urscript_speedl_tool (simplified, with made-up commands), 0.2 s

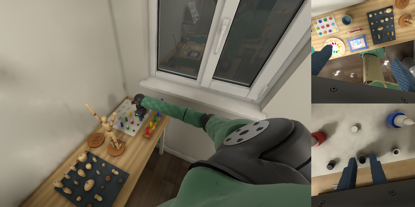R -110 840 697, 0 100 0, 42 0 91, 24. L -546 102 134, 0 100 0, 80 0 60, 110. Base. Head -37 43. Camera 1652, 0 69 72, 100 0 0

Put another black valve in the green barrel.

right: speedl(in_tool([-0.001, 0.002, 0.002, 0.00, 0.00, 0.04]), a=5)
right: rq_move(255)
left: speedl(in_tool([0.000, 0.000, 0.000, 0.00, 0.00, 0.00]), a=5)
left: rq_move(0)
set_base([0.000, 0.000, 0.00])
set_head([0.00, 0.00])
